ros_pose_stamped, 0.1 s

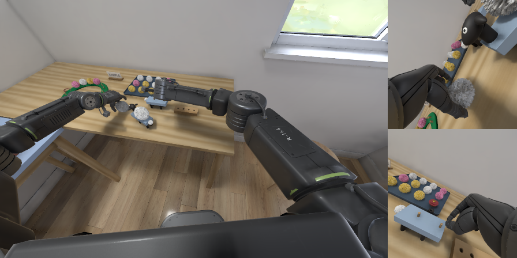R 684 99 88, 30 23 -93, 93 -31 22, 0, tips 13 33 103, 14 43 104, 6 37 55, -8 35 49, -18 34 44. L 685 349 47, 37 13 -92, -79 56 -24, 48, tips 13 2 105, 12 -81 105, 5 -37 62, -8 -34 56, -18 -33 50. Base. Camera 129 -4 517, 61 -5 -79, -8 -100 0
right_pose: {position: {x: 0.6844, y: 0.0985, z: 0.0882}, orientation: {x: -0.785, y: -0.588, z: -0.193, w: 0.004}}
right_gripper: {position: 0.0000}
right_thumb: {thumb_x: 0.0134, thumb_y: 0.0330, thumb_z: 0.1029}
right_index: {index_x: 0.0143, index_y: 0.0434, index_z: 0.1041}
right_middle: {middle_x: 0.0057, middle_y: 0.0369, middle_z: 0.0552}
right_ring: {ring_x: -0.0081, ring_y: 0.0352, ring_z: 0.0492}
right_little: {little_x: -0.0181, little_y: 0.0340, little_z: 0.0444}
left_pose: {position: {x: 0.6854, y: 0.3486, z: 0.0472}, orientation: {x: -0.468, y: 0.861, z: -0.033, w: 0.198}}
left_gripper: {position: 0.0483}
left_thumb: {thumb_x: 0.0125, thumb_y: 0.0023, thumb_z: 0.1047}
left_index: {index_x: 0.0121, index_y: -0.0807, index_z: 0.1054}
left_middle: {middle_x: 0.0051, middle_y: -0.0367, middle_z: 0.0621}
left_ring: {ring_x: -0.0084, ring_y: -0.0340, ring_z: 0.0557}
left_little: {little_x: -0.0180, little_y: -0.0328, little_z: 0.0499}
base: {forward: 0.0000, left: 0.0000, turn_left: 0.000}

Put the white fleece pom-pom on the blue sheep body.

right_pose: {position: {x: 0.6843, y: 0.0984, z: 0.0883}, orientation: {x: -0.786, y: -0.588, z: -0.193, w: 0.004}}
right_thumb: {thumb_x: 0.0124, thumb_y: 0.0330, thumb_z: 0.1039}
right_index: {index_x: 0.0143, index_y: 0.0424, index_z: 0.1051}
right_middle: {middle_x: 0.0056, middle_y: 0.0367, middle_z: 0.0624}
right_ring: {ring_x: -0.0082, ring_y: 0.0342, ring_z: 0.0557}
right_little: {little_x: -0.0173, little_y: 0.0330, little_z: 0.0503}
left_pose: {position: {x: 0.6858, y: 0.3489, z: 0.0427}, orientation: {x: -0.467, y: 0.861, z: -0.033, w: 0.198}}
left_gripper: {position: 0.0482}
left_thumb: {thumb_x: 0.0125, thumb_y: 0.0022, thumb_z: 0.1047}
left_index: {index_x: 0.0122, index_y: -0.0808, index_z: 0.1054}
left_middle: {middle_x: 0.0051, middle_y: -0.0368, middle_z: 0.0617}
left_ring: {ring_x: -0.0084, ring_y: -0.0340, ring_z: 0.0558}
left_little: {little_x: -0.0178, little_y: -0.0329, little_z: 0.0499}
base: {forward: 0.0001, left: 0.0002, turn_left: 0.000}
